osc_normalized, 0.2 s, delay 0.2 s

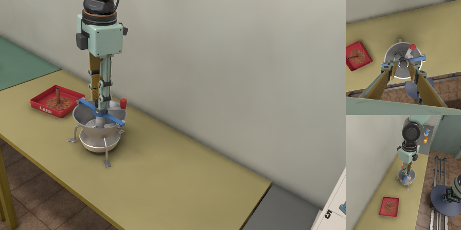R 653 158 187, 0 0 -100, -32 -95 0, 41. Camera 71 -470 714, 71 44 -55, 59 -80 12

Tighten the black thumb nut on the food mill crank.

[0.000, 0.000, 0.000, 0.000, 0.000, 0.000, 0.99]
